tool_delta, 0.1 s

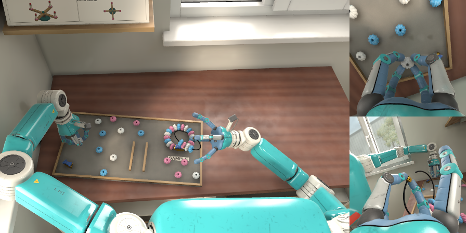R 105 880 530, -91 -35 -21, -41 83 38, 6, tips 0 -9 123, 75 0 122, 0 10 123, -75 0 122. L -308 1005 587, 20 98 -8, 39 -15 -91, 20, tips 0 17 123, 17 0 123, 0 -17 123, -17 0 122. Base. Camera 1080, 3 82 57, 100 -4 0

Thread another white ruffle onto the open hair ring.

R500500500500500500494t500506497i499500500m500491495r500500500 L553527477481515503485t500496498i494500498m500506497r506500497 B500500500
